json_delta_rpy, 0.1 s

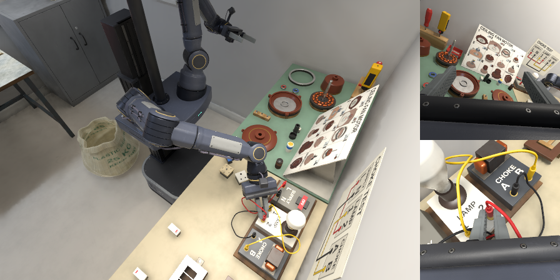R 698 -236 75, 52 -46 -72, -66 -75 -1, 11. L 237 387 282, 99 -13 -7, -9 -90 43, 110. Base. Camera 750 -560 876, -39 47 -79, 80 60 -4

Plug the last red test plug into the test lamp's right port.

{"right": {"position": {"x": -0.2, "y": -0.1, "z": -2.1}, "grip": 0.00}}
